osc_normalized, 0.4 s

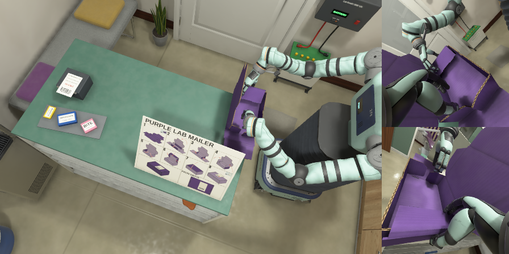R 563 -89 941, -6 13 -99, 64 77 6, 59, tips 11 4 104, 18 73 105, 4 79 105. L 558 106 974, 13 1 -99, -6 100 0, 34, tips 14 -15 105, 18 -61 106, 3 -61 106. Base. Camera 771 665 2101, 2 -38 -92, -97 -23 8

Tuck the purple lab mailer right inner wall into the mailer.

[-0.001, 0.003, 0.000, 0.000, 0.000, 0.000, -0.39, 0.000, 0.000, 0.000, 0.000, 0.000, 0.000, 0.000, 0.000, 0.000, -0.002, -0.079, 0.007, -0.008, 0.010, -0.017, 0.01, -0.006, 0.019, 0.000, 0.000, -0.038, 0.000, 0.000, -0.031, 0.000, 0.000, 0.000, 0.000]
